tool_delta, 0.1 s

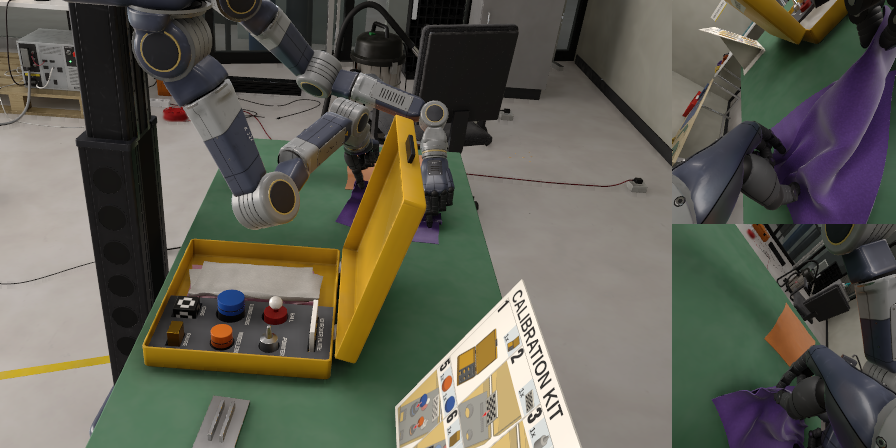R 97 679 1377, 26 97 0, 5 -2 100, 0, tips 15 39 123, 17 52 125, 7 45 63, -10 43 56, -22 41 51. L 264 757 1365, 10 99 -2, 6 1 100, 30, tips 15 -16 124, 15 -77 125, 6 -44 73, -10 -41 63, -21 -39 58. Base. Camera 771, 3 50 87, 100 -6 0

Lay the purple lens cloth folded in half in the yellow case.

R500500500t504531484i506470483m500500500r500500500l501500500 L500500500500500500491t501492500i501507500m500500501r500500502l500500502 B500500500
